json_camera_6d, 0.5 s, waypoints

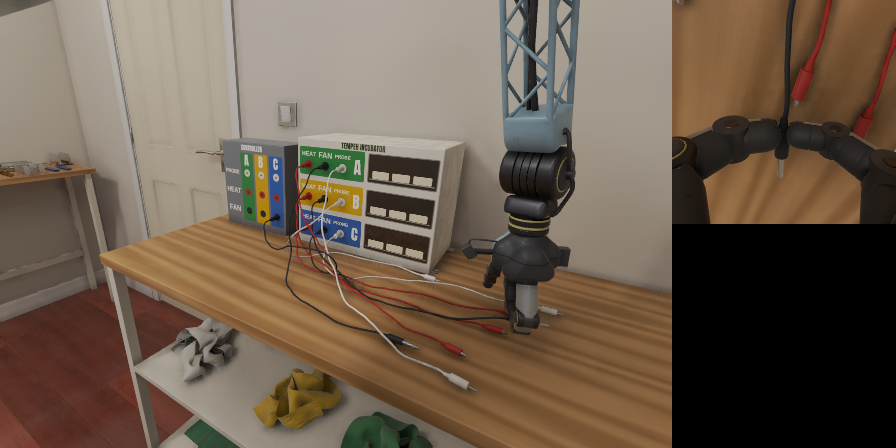R 328 180 607, 4 95 30, 28 -30 91, 4, tips 0 -15 156, 30 125 157, 0 12 158, -30 125 157. Camera 1222, 3 -94 -33
{"arm": {"position": [0.328, 0.180, 0.607], "rotation": [-0.958, -0.049, 0.282, 0.283, -0.304, 0.910], "gripper": 0.004, "thumb": [0.000, -0.015, 0.156], "index": [0.030, 0.125, 0.157], "middle": [0.000, 0.012, 0.158], "ring": [-0.030, 0.125, 0.157]}}

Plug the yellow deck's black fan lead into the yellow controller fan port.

{"arm": {"position": [0.309, 0.148, 0.606], "rotation": [-0.957, -0.049, 0.286, 0.287, -0.308, 0.907], "gripper": 0.000, "thumb": [0.000, 0.004, 0.144], "index": [0.030, 0.126, 0.156], "middle": [0.000, -0.018, 0.137], "ring": [-0.030, 0.127, 0.155]}}
